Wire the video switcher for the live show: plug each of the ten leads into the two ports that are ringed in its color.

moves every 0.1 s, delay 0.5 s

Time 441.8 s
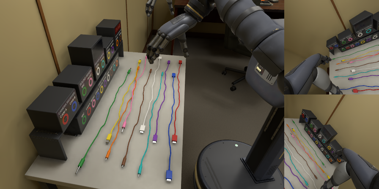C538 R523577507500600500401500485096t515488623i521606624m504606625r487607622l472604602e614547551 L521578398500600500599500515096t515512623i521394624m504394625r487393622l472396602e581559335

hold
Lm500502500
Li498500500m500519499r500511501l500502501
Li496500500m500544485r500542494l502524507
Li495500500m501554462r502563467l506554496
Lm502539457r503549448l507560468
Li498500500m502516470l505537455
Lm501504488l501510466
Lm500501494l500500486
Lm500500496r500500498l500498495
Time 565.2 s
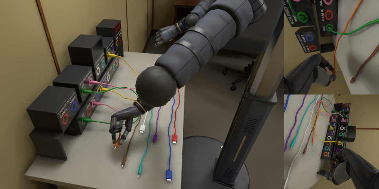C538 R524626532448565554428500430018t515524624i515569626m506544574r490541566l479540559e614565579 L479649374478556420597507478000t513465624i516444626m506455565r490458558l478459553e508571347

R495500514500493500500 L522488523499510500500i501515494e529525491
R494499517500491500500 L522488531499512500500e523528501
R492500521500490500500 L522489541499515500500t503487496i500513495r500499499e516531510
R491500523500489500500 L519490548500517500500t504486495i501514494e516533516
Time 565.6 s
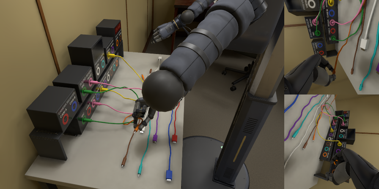C538 R520626541440565546440501420018t515524624i515569626m506544574r490541566l479540559e620557580 L498639382461556426590506457000t513464624i517444626m506455563r490457556l478458551e512572343

R490499523500489500500 L515492551500516499500t504485495i502515494e519535519
R490499523500489500500 L513493551499515499500e522535522
R491499521500489500500 L513493551499515500500t504486496i502513495e524533524
R493499520500490500500 L513493551500515500500t504485495i503515494e527531524
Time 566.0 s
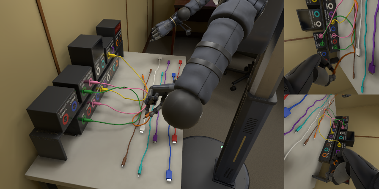C538 R517626547434566537451500413018t515524624i515569626m506544574r490541566l479540559e621553581 L508633394450555433581505442000t512464624i517445626m506455563r490457556l478458551e523583340

R494500518500491500500 L513494551500515500500e528529525
R495500515500493500500 L511494551500515500500e518524528
R496500511500494499500 L509494552500516500500
R496500507500496499500 L507495552500516499500
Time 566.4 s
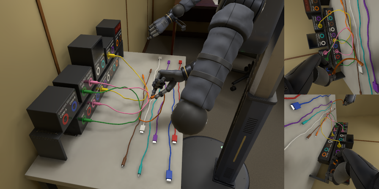C538 R513626557429565526466500406018t515524624i515569626m506544574r490541566l479540559e617547582 L514630417436555446566503425000t512464624i516445626m506455563r490457556l478458551e531598348

R497500504500498500500 L505496552499515499500
R499500502 L502497552500514499500e489508538
R500500501 L500498553500512499500e487505539
L497499553500512500500e488503538
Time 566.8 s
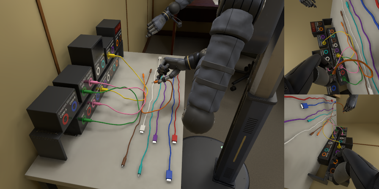C538 R511625564426565517478500402018t515524624i515569626m506544574r490541566l479540559e613545582 L519627440426555461548503412000t512464624i517445626m506455563r490457556l478458551e542610360

L494500552500512500500t505484495e488501536
L492501551500511499500e486498534
L490501552500511499500e480492535
L490501552500512499500e480490534
